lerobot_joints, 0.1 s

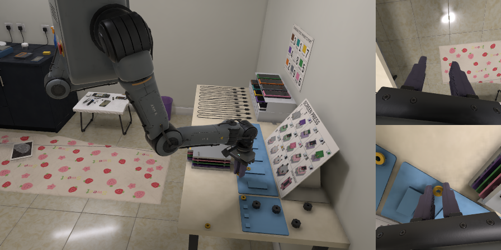R joints 12 -2 -3 70 9 -83 -16, 496 -223 45, 0 0 -100, -18 98 0, 19. L joints -32 7 -1 134 29 -102 16, 244 292 188, 1 -1 -100, -65 76 -2, 44. Torso joints 612. Base. Camera -154 -921 828, 42 75 -52, 88 -47 3
{"right_j1.pos": 12.2, "right_j2.pos": -1.8, "right_j3.pos": -3.4, "right_j4.pos": 70.4, "right_j5.pos": 9.4, "right_j6.pos": -82.5, "right_j7.pos": -16.1, "right_grip.pos": 20, "left_j1.pos": -31.7, "left_j2.pos": 6.7, "left_j3.pos": -0.7, "left_j4.pos": 133.6, "left_j5.pos": 29.2, "left_j6.pos": -102.5, "left_j7.pos": 16.2, "left_grip.pos": 47, "t1.pos": 612.5, "forward.pos": 0.0, "left.pos": 0.0, "turn_left.pos": 0.0}

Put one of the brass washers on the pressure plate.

{"right_j1.pos": 9.3, "right_j2.pos": -1.0, "right_j3.pos": -6.9, "right_j4.pos": 80.8, "right_j5.pos": 11.5, "right_j6.pos": -90.1, "right_j7.pos": -14.0, "right_grip.pos": 11, "left_j1.pos": -31.7, "left_j2.pos": 6.7, "left_j3.pos": -0.6, "left_j4.pos": 133.6, "left_j5.pos": 29.2, "left_j6.pos": -102.4, "left_j7.pos": 16.2, "left_grip.pos": 47, "t1.pos": 612.5, "forward.pos": -0.2, "left.pos": -0.2, "turn_left.pos": 0.0}
